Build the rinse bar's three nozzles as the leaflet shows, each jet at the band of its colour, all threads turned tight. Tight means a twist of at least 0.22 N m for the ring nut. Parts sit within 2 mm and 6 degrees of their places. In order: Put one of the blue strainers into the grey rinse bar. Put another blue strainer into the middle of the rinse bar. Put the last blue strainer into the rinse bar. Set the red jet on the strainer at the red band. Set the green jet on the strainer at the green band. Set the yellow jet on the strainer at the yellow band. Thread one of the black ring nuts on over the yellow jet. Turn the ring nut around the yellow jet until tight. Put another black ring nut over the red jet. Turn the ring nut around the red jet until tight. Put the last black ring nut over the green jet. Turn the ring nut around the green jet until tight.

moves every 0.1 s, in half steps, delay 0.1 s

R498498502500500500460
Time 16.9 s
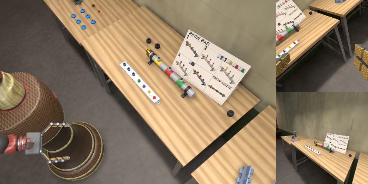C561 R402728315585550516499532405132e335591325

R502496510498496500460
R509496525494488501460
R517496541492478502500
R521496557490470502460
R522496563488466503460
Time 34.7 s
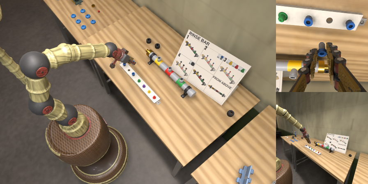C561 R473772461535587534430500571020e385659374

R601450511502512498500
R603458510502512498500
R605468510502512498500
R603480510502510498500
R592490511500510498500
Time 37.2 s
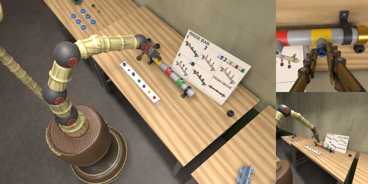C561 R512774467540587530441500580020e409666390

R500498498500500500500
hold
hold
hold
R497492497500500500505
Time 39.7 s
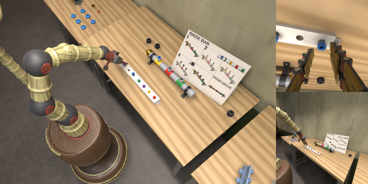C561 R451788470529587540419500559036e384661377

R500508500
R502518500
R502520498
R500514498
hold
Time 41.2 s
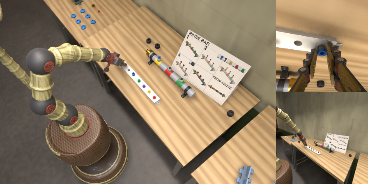C561 R451792471529587541419500559021e385662379

hold
hold
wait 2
R502470498
R505444495500502500500
R530428487500506500500
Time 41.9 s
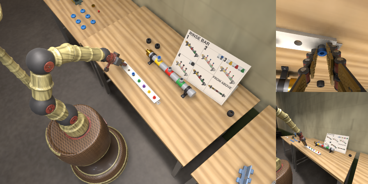C561 R451791471529587541419500559020e385661378

R560432477498512500500
R588444471500518500500
R601458466500522498500
R605466465500522498500
R605464463500520498500
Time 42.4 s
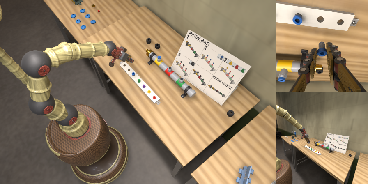C561 R468775465533587537427499568020e384659375

R605464463500520498500
R605464463500520498500
R606468463500520498500
R606472463500518498500
R608476462500518498500
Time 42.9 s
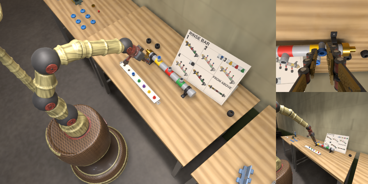C561 R496767456539587531439499580020e393660378

R608482462500518498500
R603488463500516498500
R595494467500514498500
R572498474500510498500
R549498481500506498500
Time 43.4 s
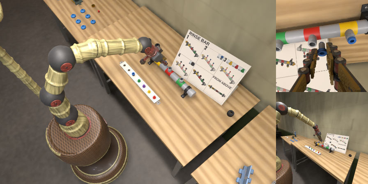C561 R523763447543587524451499587020e408664383

R522496489
hold
hold
hold
R500498500
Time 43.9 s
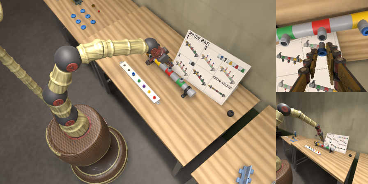C561 R529763445544587523454500589020e412665384

hold
R500498500
hold
R498496500
hold
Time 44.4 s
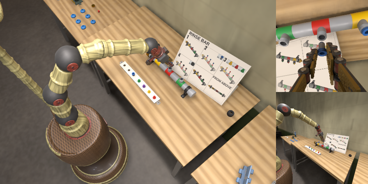C561 R530764445544587523454500589020e412665384

hold
hold
R497510497
R495522497
R495524497
R497518497
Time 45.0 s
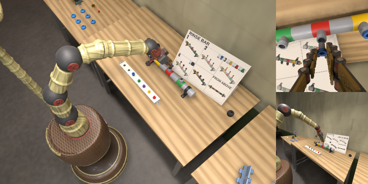C561 R529767445544587523454500589020e413666384

R497518497
R498520498
R498520498
R500518498
R500510498
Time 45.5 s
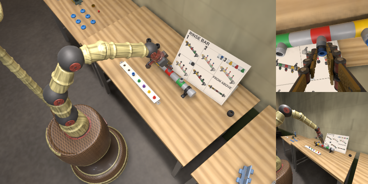C561 R529773445544587523454500589020e414667385

hold
hold
R500500498500500500511
hold
hold
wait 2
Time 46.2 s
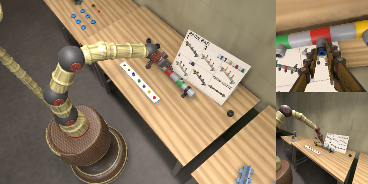C561 R529773445544587523454500589022e415667385

hold
hold
R498494498
R493484497500500500505
R487466495
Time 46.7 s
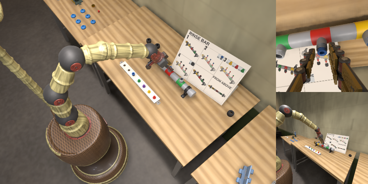C561 R529774445544587523454500589032e415667385

R466458495500498500500
R438464497500496500500
R413480503500492500500
R403496505500490500500
R401514505500490500500
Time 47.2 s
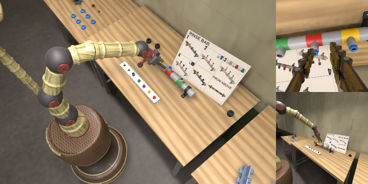C561 R514766445544587525450500587036e403662381

R401524505500490502500
R403532507500488502500
R407538506498488502500
R411546503498488502500
R413546505500488502500
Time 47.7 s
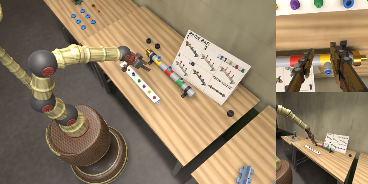C561 R489775447541587528442501581036e389660375

R415546504500488502500
R421542503500488502500
R435534502500490502500
R455522502500492502500
R475512499
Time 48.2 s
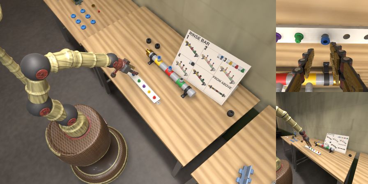C561 R469786449538587532434501575036e383660372

R489504498
hold
hold
hold
hold
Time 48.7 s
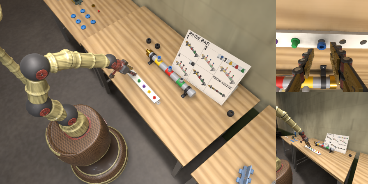C561 R467788449537587533433500575036e382660371

hold
R499496496
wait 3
R500508498
R500518498
R500522498
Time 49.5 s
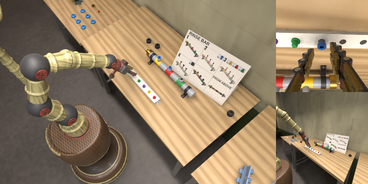C561 R467788449537587533433500574036e383660372

R499514496
R497506497
hold
R500498498
R500498498500498500478
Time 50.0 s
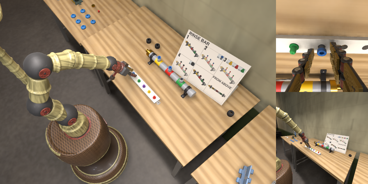C561 R467792449537587533433500574036e384661373

hold
hold
hold
hold
hold
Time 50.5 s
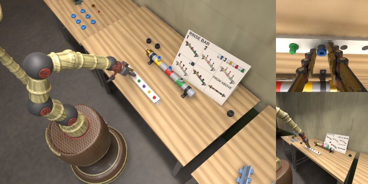C561 R467792449536587533433500574022e385661374

hold
hold
hold
hold
R501470496
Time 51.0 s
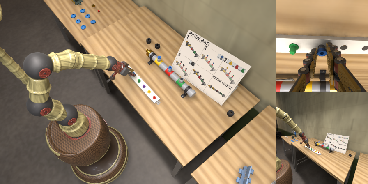C561 R467792449536587533433500574020e385661374

R507444494500502500500
R530428487500508500500
R559432479500512500500
R586444471500516500500
R601458466500518500500
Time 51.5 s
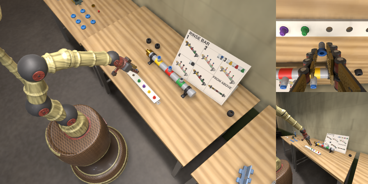C561 R478777445538587530438500579020e382659370

R605464463500520498500
R605464463500520498500
R603462463500518498500
R605464463500516498500
R606466463500516498500
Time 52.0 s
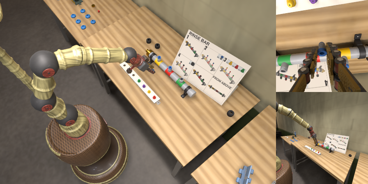C561 R503769437542587524450499587020e391660374

R606472463500516498500
R606476463500516498500
R605482463500514498500
R601486464499512496500
R593492467499512496500
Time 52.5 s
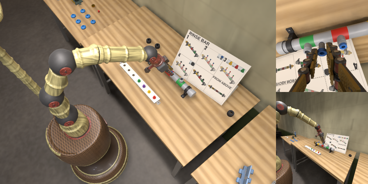C561 R534763427545588518463500593020e411664379

R570496475
R546498484500506498500
R521496491
hold
R498496500
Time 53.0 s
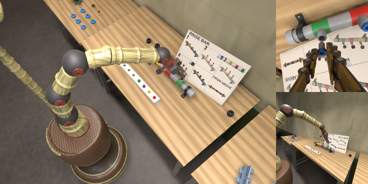C561 R545763423546587516468500595020e419667380

hold
hold
hold
R496496501
hold
R496498501
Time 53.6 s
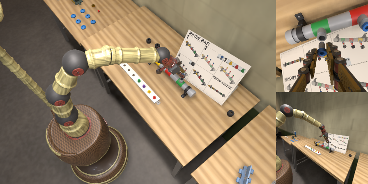C561 R545763423546587516468500595020e419667380

hold
hold
hold
R498508498
R498520498
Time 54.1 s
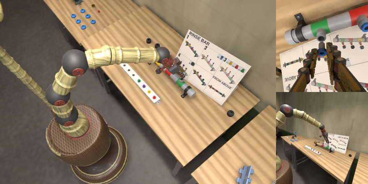C561 R545764423546587516468500595020e419667380

R500522498
R500516498
R498516498
R496520499
R498522500
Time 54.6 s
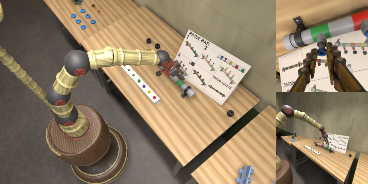C561 R545770423546587516468500595020e421669381

R498520500
R498510498
R498500498
hold
hold
R498498500502500500511
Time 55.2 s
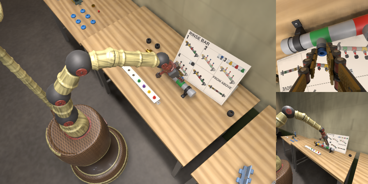C561 R545773423546587516468500595020e422669381

hold
R498498500500500500500
hold
hold
hold
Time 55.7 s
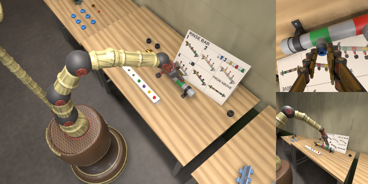C561 R545774423546587516468500595028e422670381

hold
hold
R495484497
R489466494
R468456486
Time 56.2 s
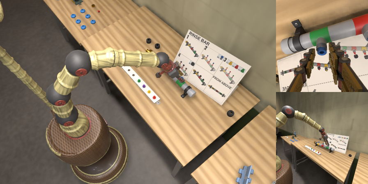C561 R545772423546587516468500595031e422669381

R441464474
R421484464500502500497
R414502461
R414522461500502500500
R416536461
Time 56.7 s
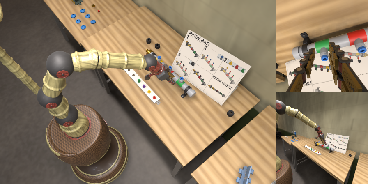C561 R525769415547587516469500595031e403662374

R420546462500502500500
R424554463
R429556466
R438552470500502500500
R450544476
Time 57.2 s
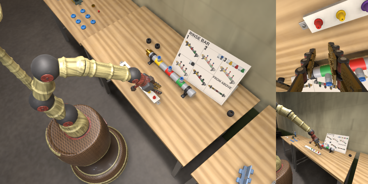C561 R506783406548586515470500595028e392661370

R464532483
R479516490
R491506496
hold
hold
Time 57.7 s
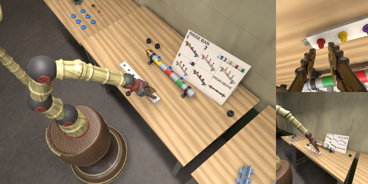C561 R501788404548586515470500595028e390661369

hold
hold
hold
R499496496
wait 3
R500510498
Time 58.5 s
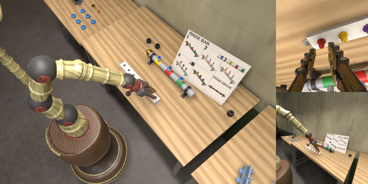C561 R501788403548586515470500595028e390661369

R500520498
R498524498
R498516498500502500500
R498508498
R500500498500500500500
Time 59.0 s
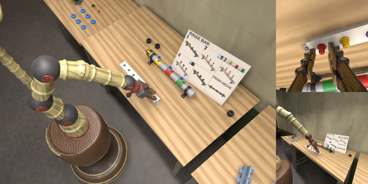C561 R501793403548586515471500596028e393662370

hold
R500498498500500500480
hold
hold
hold
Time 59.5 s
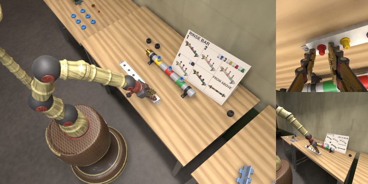C561 R501793403548587515471500596027e393662370

hold
hold
hold
hold
R498496498500500500495
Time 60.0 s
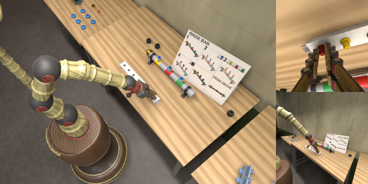C561 R501793403548587515471500596012e393662370

R498496498500500500504
hold
R500498498
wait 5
R500474500
R503448503
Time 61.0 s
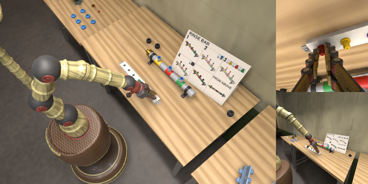C561 R501792403548587515471500596012e392662370

R513428522500496500500
R525426542500492500500
R539428559500490500500
R545432568500490500500
R548438571500490500500
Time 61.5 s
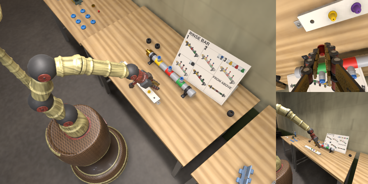C561 R509773415547587517465501594012e392660371

R549444575502490500500
R552456579502490500500
R555466582502490500500
R554480578502490500500
R548488571502492498500
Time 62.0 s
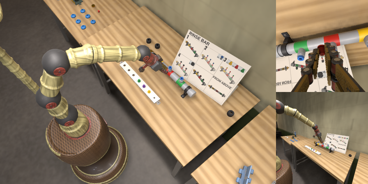C561 R523764436544587521457500590012e405663379

R534494554502494498500
R522494536502496498500
R509496514
R503496503
hold
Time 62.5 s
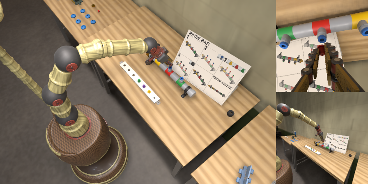C561 R529763445544587522454500589012e411665384

hold
R498510498
R498522500
R498524500
R500516498
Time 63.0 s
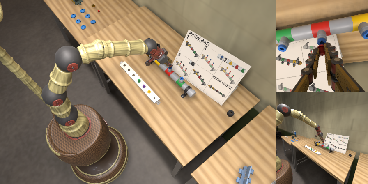C561 R529767445544587522454500589012e412666384

R497512497
R497510497
hold
R500500498
hold
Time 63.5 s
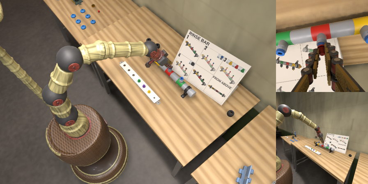C561 R529769445545587523454500589012e413666385

hold
R500498498500500500512
hold
hold
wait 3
R498496498500500500505
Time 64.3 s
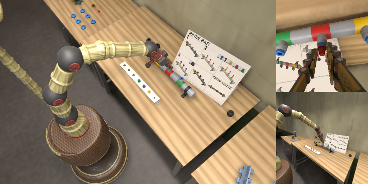C561 R529770445544587523454500589024e413667385

R491480496
R482460494
R456454487502498500500
R424470482500494500500
R404492480500494500500
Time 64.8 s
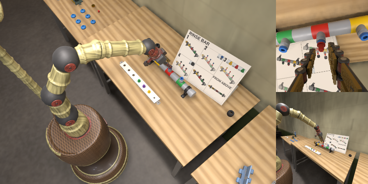C561 R525764444544587523454500589029e408664382

R396512482500494502500
R398532483500494502500
R404544484498492502500
R410556483498492502500
R417564483498494502500
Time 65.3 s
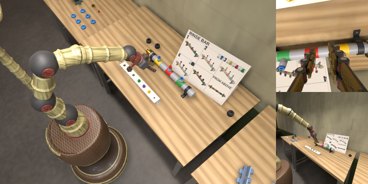C561 R499769440543587526449500586029e390660374

R421566484500494502500
R428562487500494502500
R442548488500494502500
R461534490
R478516494
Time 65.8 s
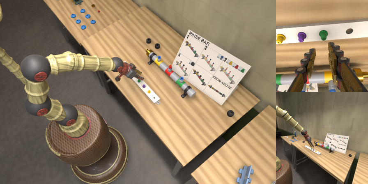C561 R479785436541587528444500583029e383661370

R491504498500498500500
R498496498500498500500
R500496498
hold
R500506498
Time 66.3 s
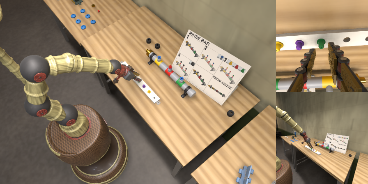C561 R476788436541587528443500582029e382661370

R499518496
R499524496
R501518496
R499510496
hold
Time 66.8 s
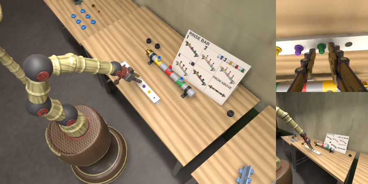C561 R477792436540587528443500582029e385662372

hold
R500498498500500500479
hold
hold
hold
